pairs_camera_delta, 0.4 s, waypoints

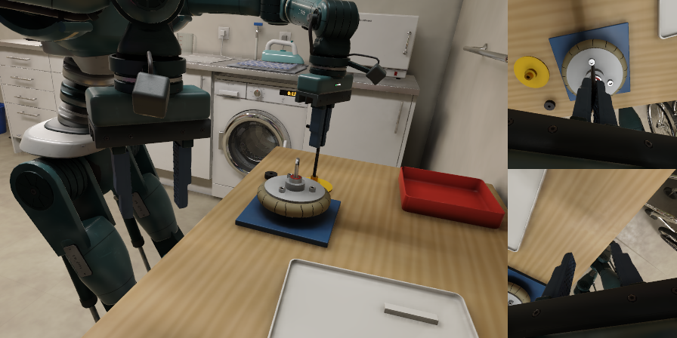R -109 34 392, -7 92 38, -87 13 -48, 49. L 120 -55 671, -7 92 38, -69 23 -69, 5. Base. Camera 371, 6 -92 -38

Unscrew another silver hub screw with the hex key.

L: position x=+0 y=+5 z=+2 rotation rx=+0.4 ry=-5.0 rz=-2.1 grip=-5 | base forward=+0 left=+0 turn_left=+0.0
